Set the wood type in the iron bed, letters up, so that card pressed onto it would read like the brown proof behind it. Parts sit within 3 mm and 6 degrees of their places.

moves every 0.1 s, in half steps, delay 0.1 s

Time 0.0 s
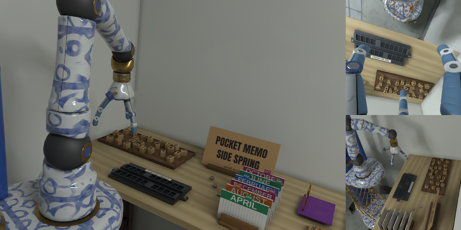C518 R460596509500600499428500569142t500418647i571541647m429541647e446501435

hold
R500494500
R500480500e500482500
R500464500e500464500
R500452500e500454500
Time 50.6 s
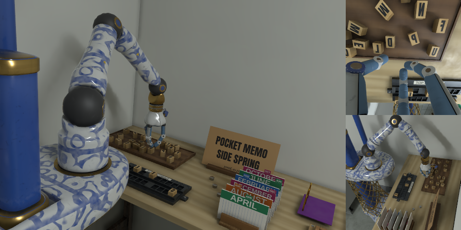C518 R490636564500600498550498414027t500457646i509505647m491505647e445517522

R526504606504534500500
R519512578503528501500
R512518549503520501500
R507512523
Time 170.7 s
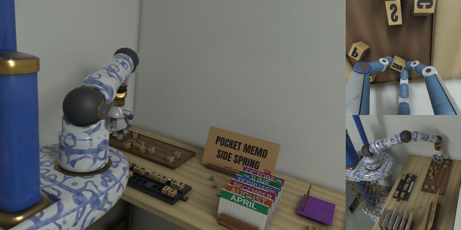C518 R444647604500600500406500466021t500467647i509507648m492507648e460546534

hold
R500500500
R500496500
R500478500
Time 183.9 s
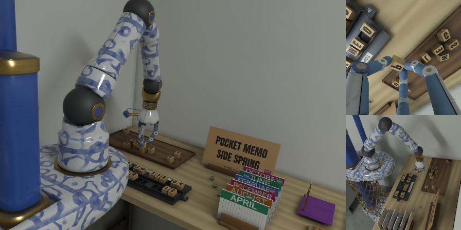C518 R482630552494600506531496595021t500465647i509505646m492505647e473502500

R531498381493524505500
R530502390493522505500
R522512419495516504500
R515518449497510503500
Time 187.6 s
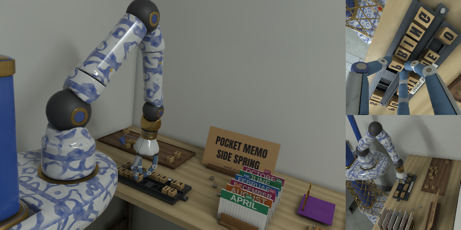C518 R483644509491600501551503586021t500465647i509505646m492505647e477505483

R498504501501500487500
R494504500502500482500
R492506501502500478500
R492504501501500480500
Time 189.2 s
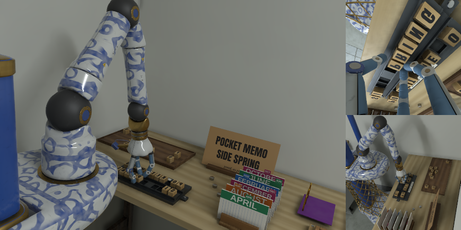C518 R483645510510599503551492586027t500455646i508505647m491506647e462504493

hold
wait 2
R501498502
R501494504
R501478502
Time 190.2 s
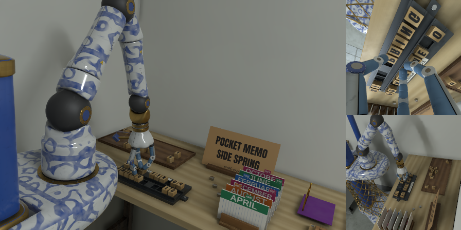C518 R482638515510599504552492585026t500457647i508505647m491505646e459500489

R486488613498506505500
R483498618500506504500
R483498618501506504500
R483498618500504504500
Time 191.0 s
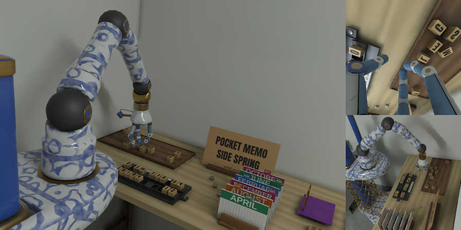C518 R475635563503600500559498580026t500457647i508505647m491505646e453515507

R486506604501506504500
R490512579501504504500
R495516549
R498510522
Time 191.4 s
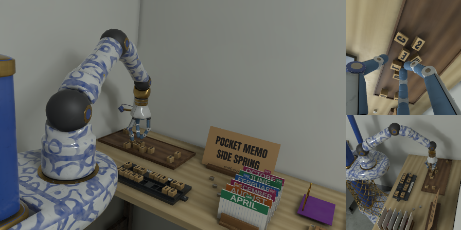C518 R472637582501600499562501578026t500457647i508505647m491505646e452529516

R500504506
hold
hold
R500498500
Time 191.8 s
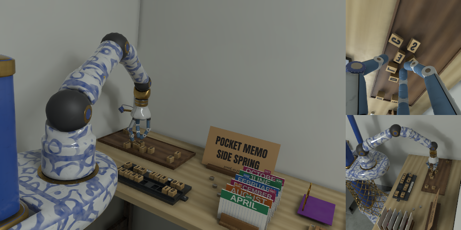C518 R472638584501600500562500578026t500457647i508505647m491505646e453532518

hold
hold
R500498500
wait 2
R500500500
Rt500507500
hold
Rt500506500
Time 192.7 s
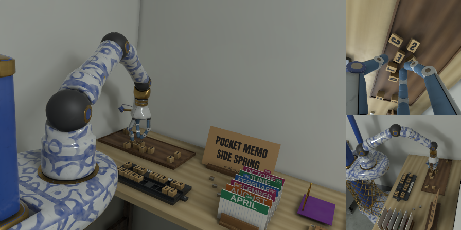C518 R472638584501600500562500578025t500458647i508505647m491505646e453532518

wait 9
R500500500
hold
hold
R500512500501502502500
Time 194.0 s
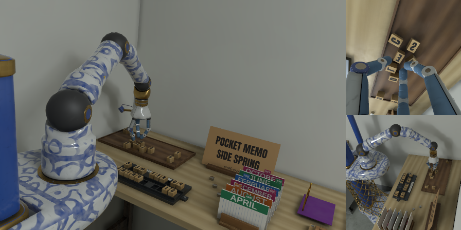C518 R472638584501600500562500578021t500464647i508505647m491505646e453532518

R499524503
R499530503
R498530501
R500524500
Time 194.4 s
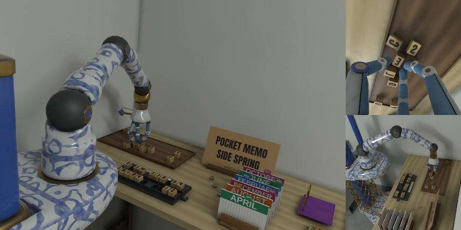C518 R472643585500600500563500578021t500464647i508505647m491505646e453535519

R500520500
R500514500
R500508500
R500504500
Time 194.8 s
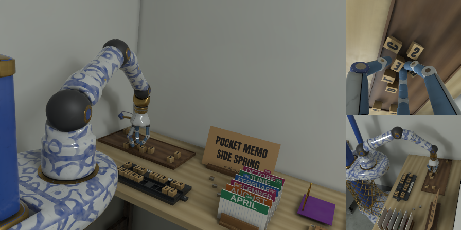C518 R472647585500600500563500578021t500464647i508505647m492505646e453538520

hold
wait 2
Rt500508500
hold
Rt500507500
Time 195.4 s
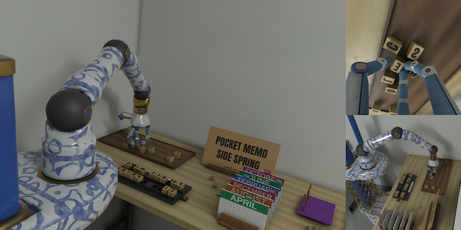C518 R472647585500600500563500578020t500466647i508505647m492505646e453538520

Rt500504500
Rt500506499
Rt500508498i501499499
Rt500509498i501498499m499499501
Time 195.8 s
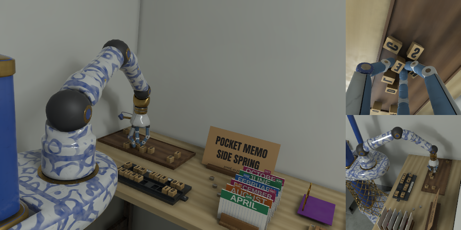C518 R472647585500600500563500578016t500472647i508506647m492506646e453538520

Ri501496499m499498501
Rt500507497i501494499m499496501
Rt500505497i500492498m499494499
hold
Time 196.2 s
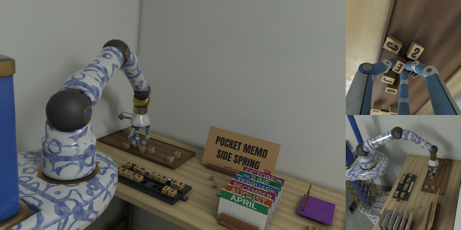C518 R472647585500600500563500578016t500475647i509507647m491507648e453538520

hold
R502482499
R502462495500502500500
R507444478498514501500
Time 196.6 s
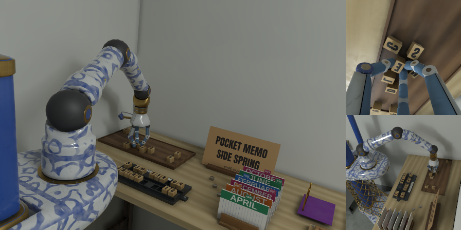C518 R472646585500600500563500578016t500473647i509504646m491505647e453537520

R514438454497528503500
R524456424498540505500
R532482400498546507500
R534498388496550506500
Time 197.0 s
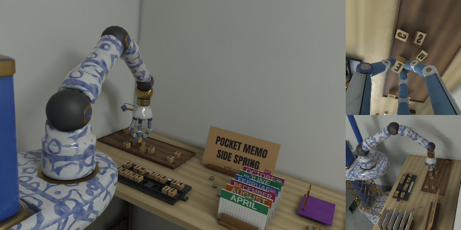C518 R475635576498600500576502565016t500473647i509504646m491505647e454525513

R536502388494550507500
R534502388494550507500
R537502389494550507500
R537500389493550505500
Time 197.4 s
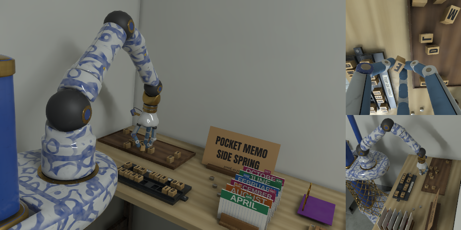C518 R482635552493600499594507534016t500473647i509504646m491505647e458513504

R535502390493550505500
R532502389493550505500
R534502388491550505500
R537502389491550505500
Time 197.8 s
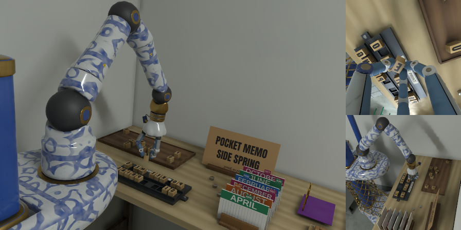C518 R489636529489599499599511498016t500473647i509504646m491505647e463507496

R535502390491550505500
R534506395491546505500
R531510402491542505500
R522518429493532503500
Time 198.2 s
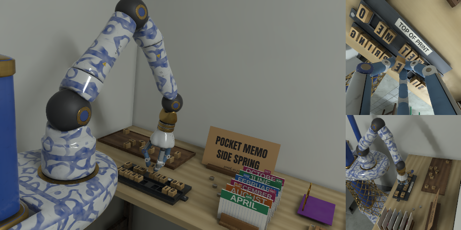C518 R497636506485599498592513462016t500473647i509504646m491505647e469504488

R514522458494520502500
R506516483496510501500
hold
hold
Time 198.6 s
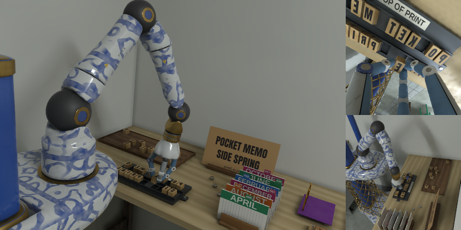C518 R500640496482598497584514447016t500473647i509504646m491505647e475506487

R498500501
hold
R500508500501498502500
R500516500501498504500
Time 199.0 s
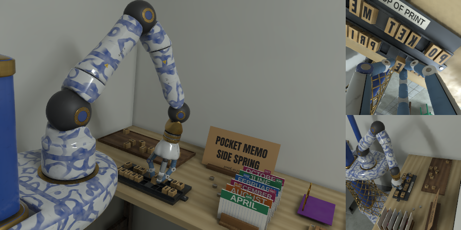C518 R500640496482598497584513447016t500473647i509504646m491505647e475506487

R500520500501498504500
R500516500
R500510500
R502506499502500499500
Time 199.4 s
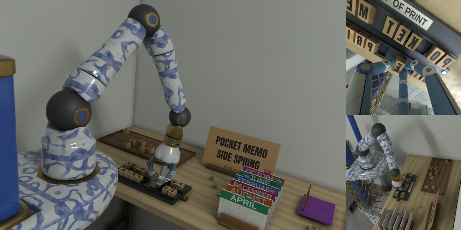C518 R500644496480598497584515448016t500473647i509504646m491505647e478508488

R504504500
R507502502
R504502500500500494500
R500504500501500487500
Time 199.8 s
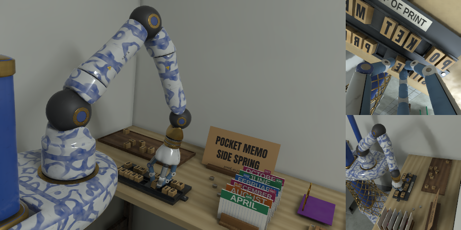C518 R500645496480598498584516448016t500473647i509504646m491505647e479509488

R494504500501500480500
R493506498502502478500
R493506498501502480500
R496504500501500487500
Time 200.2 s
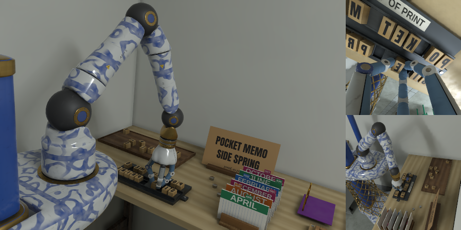C518 R500646496493600499585506448016t500472647i509504646m491504647e476507488

R496502501501500491500
hold
R500500500500500500500
hold
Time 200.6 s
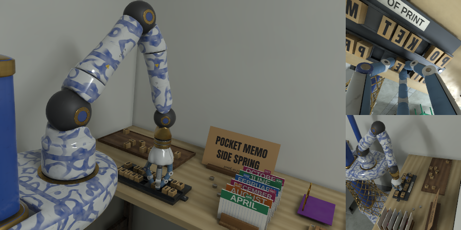C518 R499646496500600499585500448016t500472647i509504646m491504647e474506488

hold
Rt500492500i499502501m501501500
Rt500493499i499503501m501502499
Rt500494499i498503501
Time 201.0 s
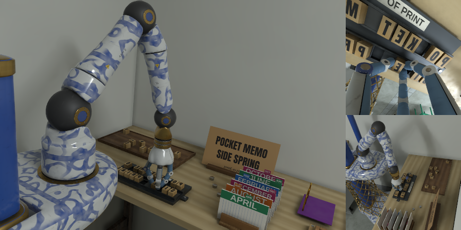C518 R500646496499600499585500448017t500471647i509504646m491504647e475506488

Rt500495500i499501500
Rt500498501i500499500m500500501
Rt500500501
Rm500499500
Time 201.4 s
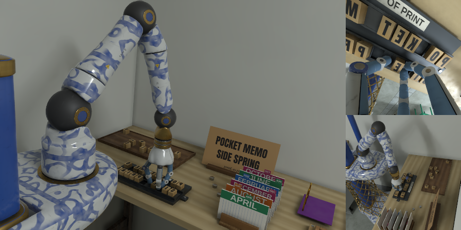C518 R500646496499600499585500448022t500464647i508506647m492506647e475506488

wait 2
R501498497m499498500
R501494497m499499500
R502480499
R500466506500496500500
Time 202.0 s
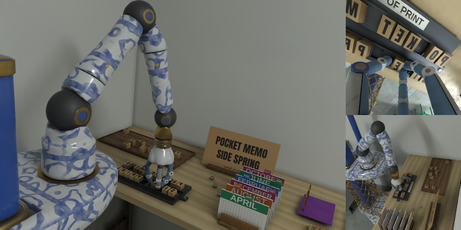C518 R500645495499600499585500448021t500464647i508506647m491504646e475506487

R496458534500476500500m500501500
R492458567500456500500
R489472594500444500500
R488486608500440500500
